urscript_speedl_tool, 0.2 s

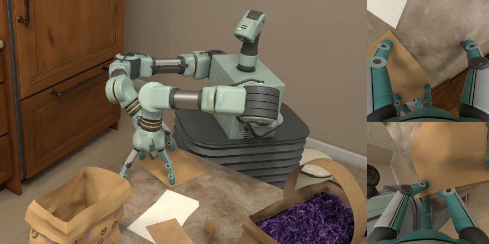R 39 788 1224, 71 62 -31, -56 78 27, 0, tips 0 -6 148, -5 4 141, -12 0 147. L -27 786 1080, -3 100 -3, -75 -4 -66, 142, tips 0 82 146, 71 -41 146, -72 -43 146. Camera 1711, 5 49 87, 99 -11 0

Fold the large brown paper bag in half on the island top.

speedl(in_tool([0.000, 0.000, 0.000, 0.00, 0.00, 0.00]), a=5) # right
rq_move(172) # right
set_thumb([0.000, 0.000, 0.000]) # right
set_index([0.000, 0.000, 0.000]) # right
set_middle([0.000, 0.000, 0.000]) # right
speedl(in_tool([0.000, 0.000, 0.000, 0.00, 0.00, 0.00]), a=5) # left
rq_move(0) # left
set_thumb([0.000, 0.000, 0.000]) # left
set_index([0.000, 0.000, 0.000]) # left
set_middle([0.002, 0.008, 0.002]) # left
